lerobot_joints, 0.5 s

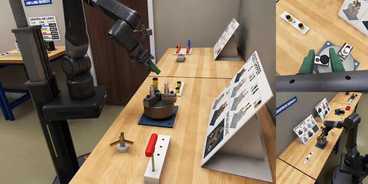R joints 35 20 96 44 53 94, 474 -197 205, 56 29 -78, 45 -89 0, 31. Torso joints 482. Base. Camera 459 -1055 495, -7 91 -41, 100 4 -8
{"j1.pos": 35.1, "j2.pos": 20.4, "j3.pos": 95.5, "j4.pos": 44.4, "j5.pos": 52.8, "j6.pos": 93.6, "grip.pos": 28, "t1.pos": 481.9, "forward.pos": 0.0, "left.pos": 0.0, "turn_left.pos": 0.0}

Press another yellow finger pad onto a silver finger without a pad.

{"j1.pos": 22.1, "j2.pos": 21.0, "j3.pos": 96.7, "j4.pos": 44.4, "j5.pos": 46.4, "j6.pos": 98.8, "grip.pos": 28, "t1.pos": 481.8, "forward.pos": 0.0, "left.pos": -0.1, "turn_left.pos": 0.0}
